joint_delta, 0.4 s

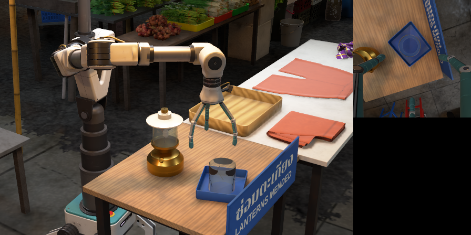R joints 119 36 -115 77 112 -86 94, 689 -279 242, 0 0 -100, 53 -85 0, 160, tips 0 -86 199, 75 43 199, -75 43 199. Torso joints 326. Base. Camera 1296 -1847 1092, -39 82 -42, 90 43 0

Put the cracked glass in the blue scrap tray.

R537543494501506461460501t500501500i500500500m499500500 T501 B500500500
